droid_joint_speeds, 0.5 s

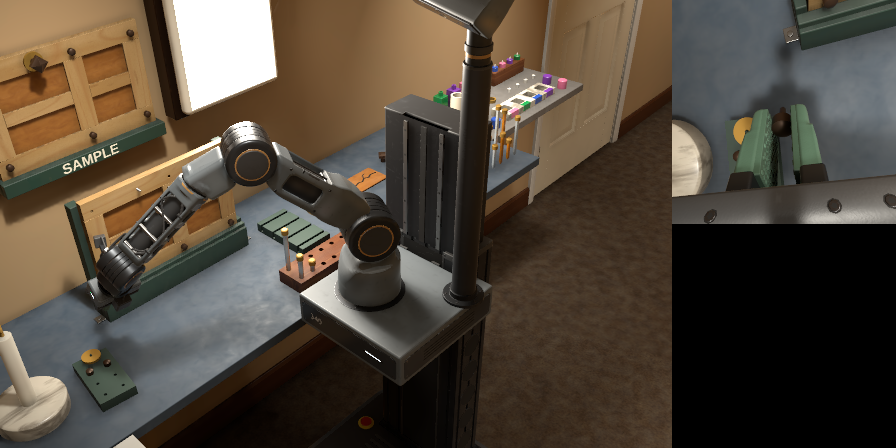R joints 29 40 92 -54 42 104, 497 -362 978, -1 -62 -79, -100 6 -3, 14. Torso joints 542. Base. Camera 960 883 1964, -56 -61 -56, -71 70 -5

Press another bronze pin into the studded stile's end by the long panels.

[0.00, -0.13, 0.27, -1.03, 0.26, 0.78, 1.00, 0.000, 0.000, 0.000, 0.000]
